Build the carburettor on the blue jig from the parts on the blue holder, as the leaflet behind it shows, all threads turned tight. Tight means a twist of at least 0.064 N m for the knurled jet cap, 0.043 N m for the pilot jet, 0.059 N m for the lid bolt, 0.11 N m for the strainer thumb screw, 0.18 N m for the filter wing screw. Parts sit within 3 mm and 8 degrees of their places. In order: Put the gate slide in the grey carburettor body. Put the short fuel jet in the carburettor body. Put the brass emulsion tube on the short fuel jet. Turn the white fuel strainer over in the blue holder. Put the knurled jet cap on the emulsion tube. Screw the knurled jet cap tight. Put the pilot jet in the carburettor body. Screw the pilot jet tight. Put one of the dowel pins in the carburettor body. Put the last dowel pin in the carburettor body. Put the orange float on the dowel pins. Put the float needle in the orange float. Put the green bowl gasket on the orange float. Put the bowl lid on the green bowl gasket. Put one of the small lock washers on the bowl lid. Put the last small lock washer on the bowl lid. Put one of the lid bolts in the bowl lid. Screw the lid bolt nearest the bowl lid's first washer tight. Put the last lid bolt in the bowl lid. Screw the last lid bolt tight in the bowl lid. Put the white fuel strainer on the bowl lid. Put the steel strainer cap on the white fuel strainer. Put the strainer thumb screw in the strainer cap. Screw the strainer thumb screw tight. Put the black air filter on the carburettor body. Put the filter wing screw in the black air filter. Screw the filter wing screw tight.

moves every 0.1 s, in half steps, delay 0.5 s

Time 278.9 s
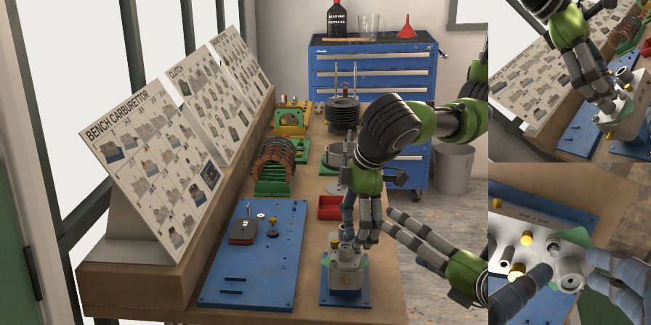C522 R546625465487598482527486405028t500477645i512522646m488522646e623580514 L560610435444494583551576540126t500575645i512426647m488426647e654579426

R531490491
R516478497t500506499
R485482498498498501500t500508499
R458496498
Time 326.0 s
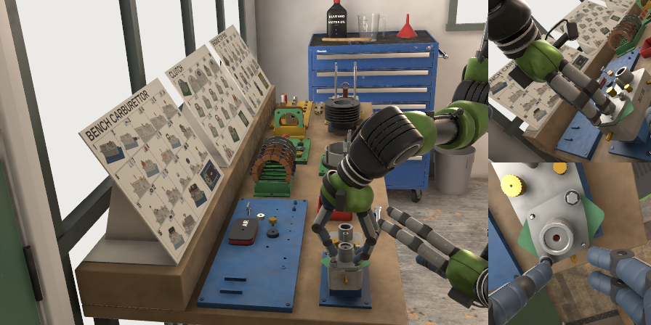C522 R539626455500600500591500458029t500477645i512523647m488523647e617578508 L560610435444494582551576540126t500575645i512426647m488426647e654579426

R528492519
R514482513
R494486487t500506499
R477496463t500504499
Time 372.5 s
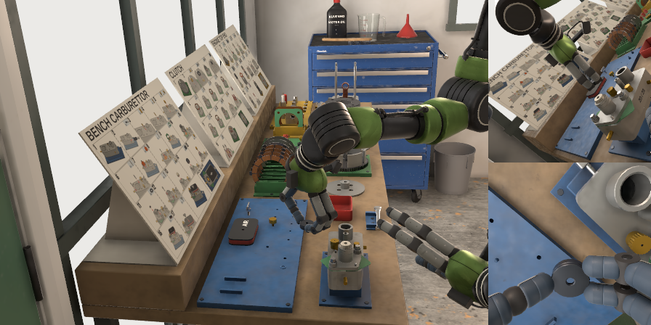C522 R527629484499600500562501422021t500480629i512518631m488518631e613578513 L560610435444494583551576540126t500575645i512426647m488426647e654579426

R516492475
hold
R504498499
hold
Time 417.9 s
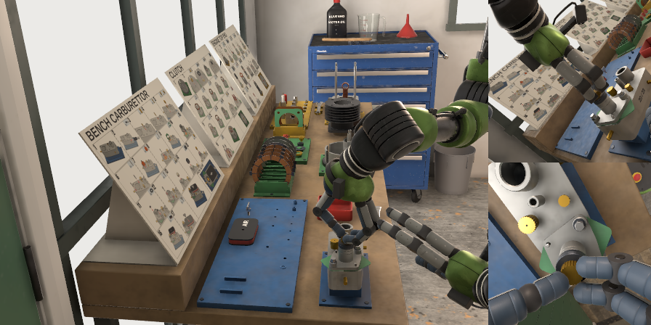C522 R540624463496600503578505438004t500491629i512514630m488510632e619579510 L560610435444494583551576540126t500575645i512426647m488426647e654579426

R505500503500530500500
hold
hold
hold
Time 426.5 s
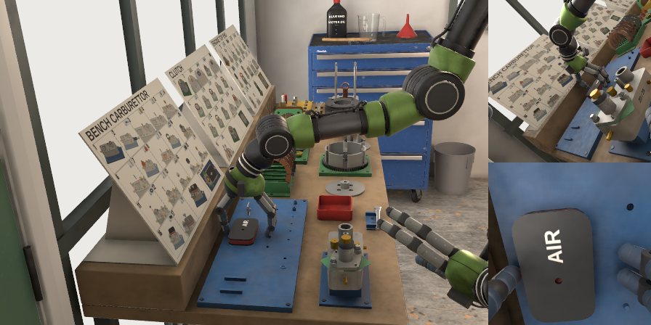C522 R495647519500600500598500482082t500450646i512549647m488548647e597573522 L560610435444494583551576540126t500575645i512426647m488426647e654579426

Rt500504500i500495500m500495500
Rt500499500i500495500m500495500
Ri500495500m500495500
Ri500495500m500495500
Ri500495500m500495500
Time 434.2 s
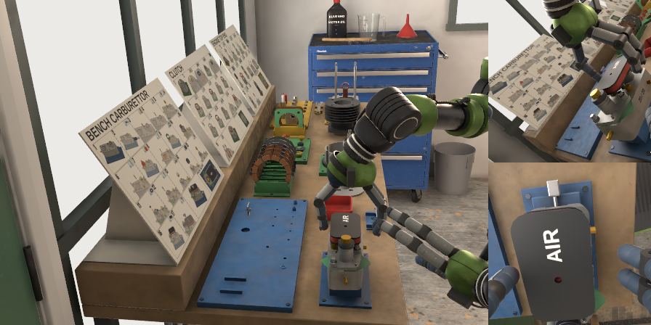C522 R546625479500600500598500480083t500449645i512548647m488549647e634581524 L560610435444494583551576540126t500575645i512426647m488426647e654579425

R435490585500510500500i500489500m500489500
R434502588499512498500t500512500i500489500m500488500
R432508590500512500500t500512500i500488500m500488500
R434512590500512500500t500512500i500488500m500488500
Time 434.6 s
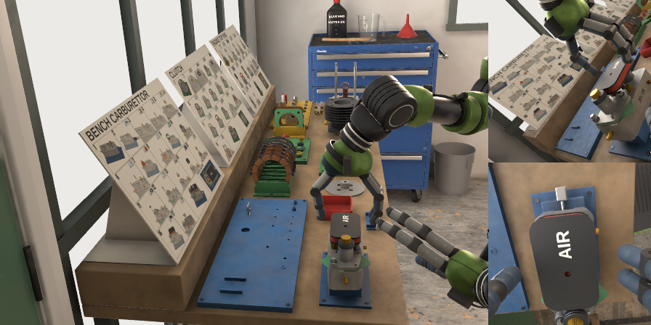C522 R543619484500600500598500479081t500450645i512548647m488549647e633581523 L560610435444494583551576540126t500575645i512426647m488426647e654579425

R434516590502512499500t500512500i500488500m500488500
R434520588502512499500t500512500i500487500m500487500
R434522588502512499500t500511500i500487500m500487500
R434526588500512500500t500503499i500496499m500497499
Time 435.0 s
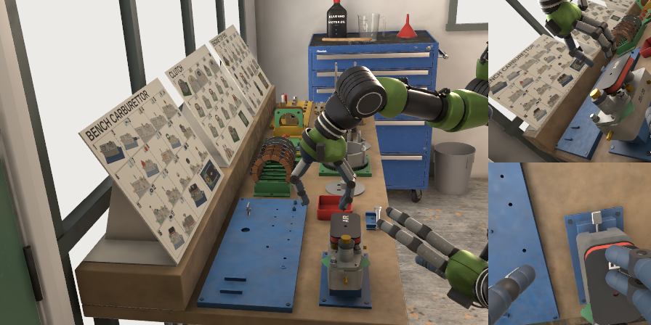C522 R534618495501600499597499474056t500463645i512537647m488537647e629581522 L560610435444494583551576540126t500575645i512426647m488426647e654579425

R434526588500512500500t500502500i500496499m500497499
R436528587500512500500t500502499i500497499m500497499
R436528587500512500500t500506499i500495499m500494499
R438530587500510500500t500500501i500500501m500501500
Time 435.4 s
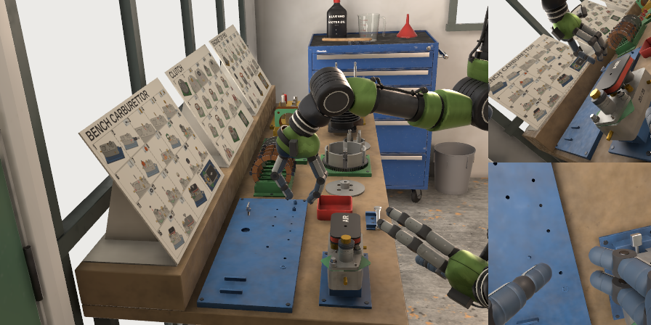C522 R523621509502600499595498468028t500478645i512523647m488523647e623580522 L560610435444494583551576540126t500575645i512426647m488426647e654579426

R438532587500510500500t500502500i500498500m500499500
R437536585500508500500t500498501i500501501m500502501
R438536582500508500500t500503499i500498499m500498500
R449534569t500500501i500500501m500499500
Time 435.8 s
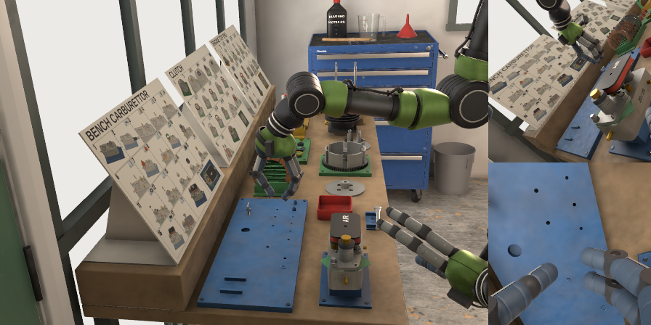C522 R512626522503600499592497462018t500482645i512517646m488517646e614579523 L560610435444494583551576540126t500575645i512426647m488426647e654579426

R463528552i500499500m500499500
R480518531i500501500
R490508515t500499500
hold
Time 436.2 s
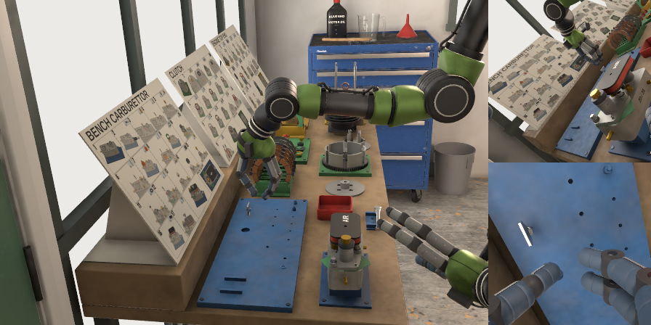C522 R502631536504600498590496457016t500483645i512516647m488517646e604576525 L560610435444494583551576540126t500575645i512426647m488426647e654579426

hold
hold
hold
R502510499
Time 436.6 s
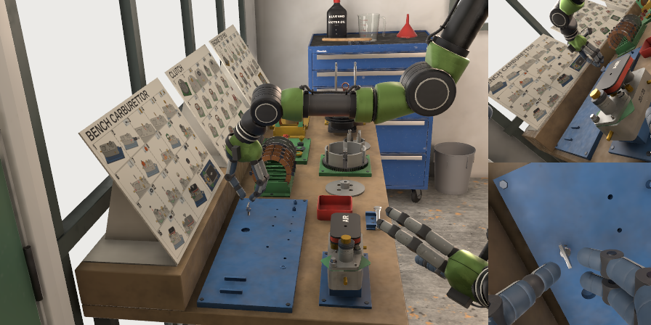C522 R496636544504600498590496456015t500484646i512515647m488516646e596573528 L560610435444494583551576540126t500575645i512426647m488426647e654579426

R502522499
R504530499
R502530499
R502526501
R502518501
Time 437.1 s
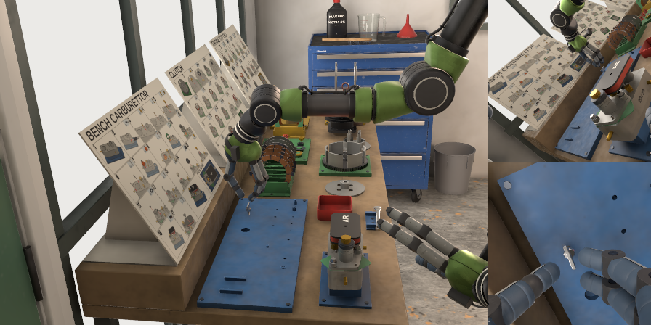C522 R495636544503600498590496456016t500483646i512516646m488516646e595572529 L560610435444494583551576540126t500575645i512426647m488426647e654579426

R502510501
R502504499
hold
Rt500505500i500496500m500496500
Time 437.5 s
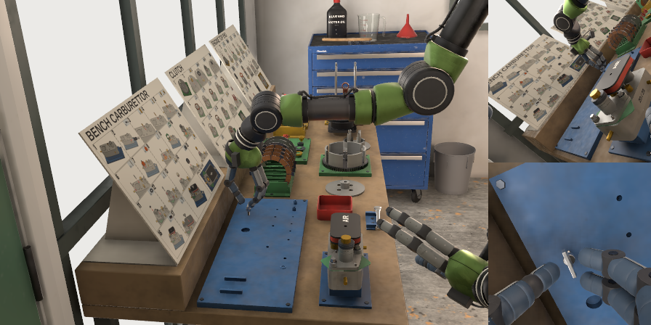C522 R495640544503600498590496456016t500483646i512516646m488516646e595572529 L560610435444494583551576540126t500575645i512426647m488426647e654579426

hold
Rt500506500i500496500m500496500
Rt500506500i500495500m500495500
Rt500506500
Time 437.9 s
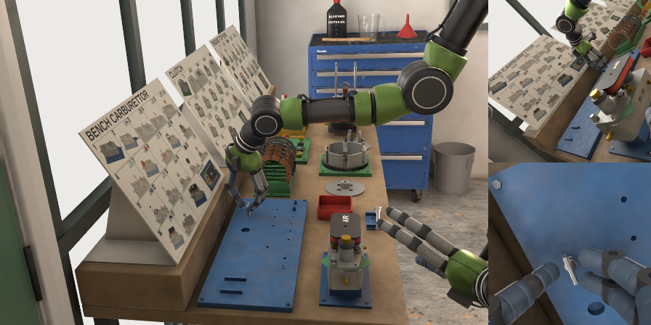C522 R495642544503600498590496456016t500483646i512516646m488516646e594572529 L560610435444494583551576540126t500575645i512426647m488426647e654579426

Rt500506500i500495500m500495500
Rt500501500i500495500m500495500
Rt500503498i500498499m500498499
Rt500506497i500496498m500496498
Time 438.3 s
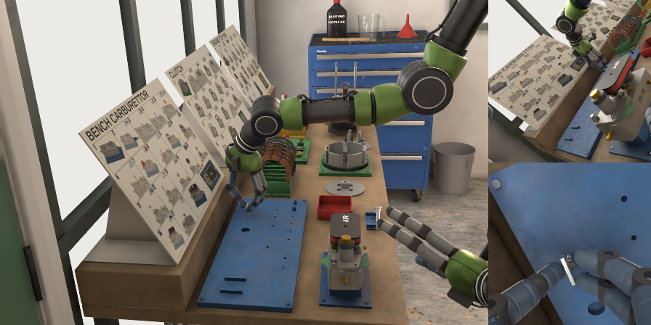C522 R495642544503600498590496456007t500488646i512512646m488512646e594572529 L560610435444494583551576540126t500575645i512426647m488426647e654579426

Rt500507496i500497498m500497498
Rt500508497i500496498m500496498
R502492499
R502486499
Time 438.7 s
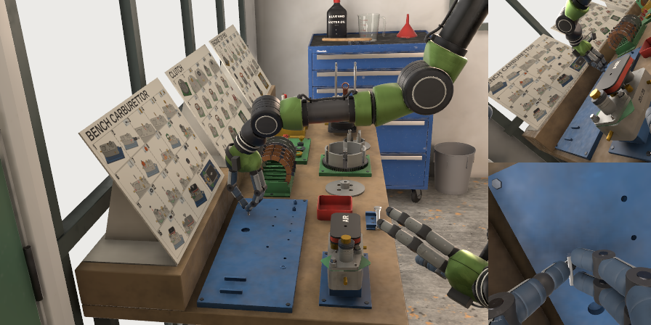C522 R495642544503600498590496456001t500491647i512509647m488509647e594572529 L560610435444494583551576540126t500575645i512426647m488426647e654579426

R502476499
R502470499
R502474499
hold
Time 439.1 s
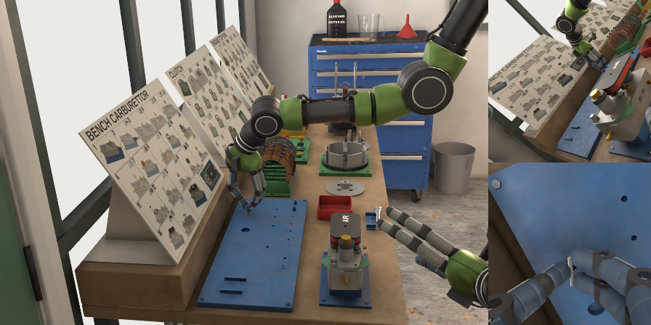C522 R495642544503600498590496456000t500493645i512509647m488509647e594572529 L560610435444494583551576540126t500575645i512426647m488426647e654579426

hold
hold
hold
R513482488
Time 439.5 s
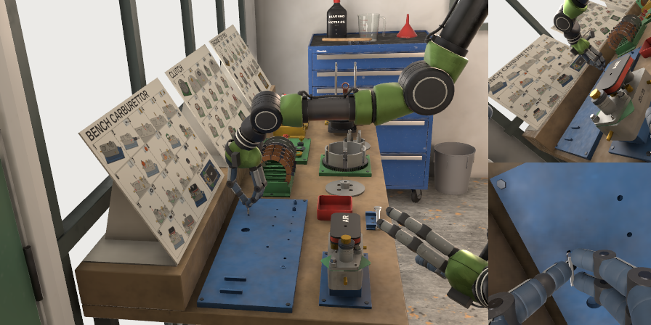C522 R495639544503600498590496456000t500493646i512510647m488510647e595572529 L560610435444494583551576540126t500575645i512426647m488426647e654579426

R525468470
R544454444500498500500
R558448421
R571446407500496500500t500505498i500494498m500494498
R577448399
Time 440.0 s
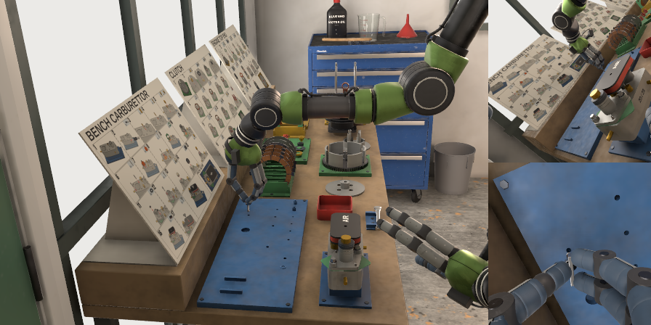C522 R495638544503600498590496456000t500493646i512510647m488510647e595572529 L560610435444494583551576540126t500575645i512426647m488426647e654579426

R578452396499496498500
R578454394499496498500
R580458394499496498500
R580458394499496498500
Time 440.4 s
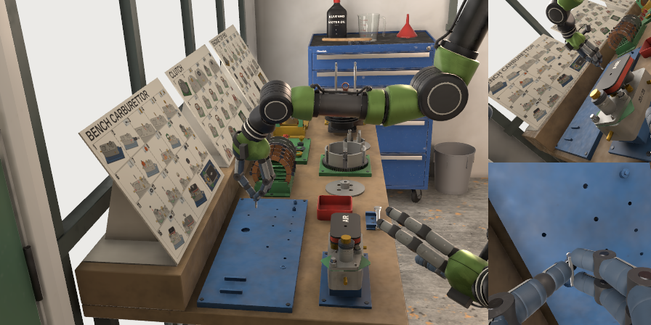C522 R502631536503600499590497456000t500493646i512510647m488510647e601575526 L560610435444494583551576540126t500575645i512426647m488426647e654579426

R582460393499496498500
R581460391499496498500
R581462391499496498500
R581464391499496496500
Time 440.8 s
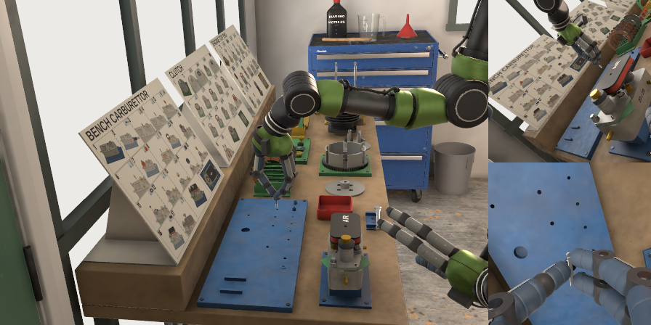C522 R514624520503600499591497458000t500493646i512509647m488509647e612578522 L560610435444494583551576540126t500575645i512426647m488426647e654579426

R579466392
R578470394
R568478410499498498500
R555486430
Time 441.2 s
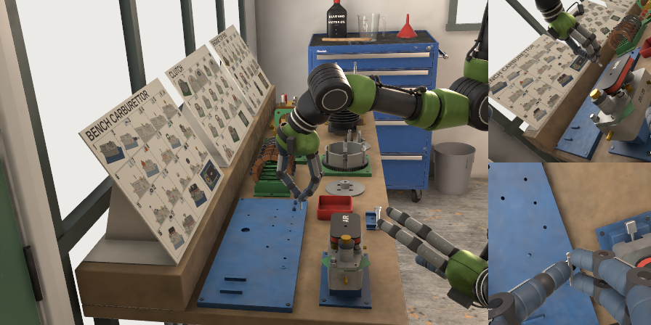C522 R526618503503600499592497460000t500493646i512509647m488509647e620580521 L560610435444494583551576540126t500575645i512426647m488426647e654579426

R535494456
hold
hold
hold
